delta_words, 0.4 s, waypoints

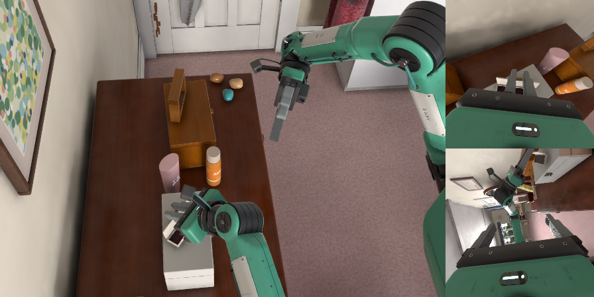R 134 844 668, -29 21 -93, -2 97 23, 110. L -98 946 504, -66 61 43, 54 0 84, 15. Camera 2246, 1 81 58, 100 -1 0

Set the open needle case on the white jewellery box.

R right 1 L right 4 down 7 near 3 tipaway 0 close 15
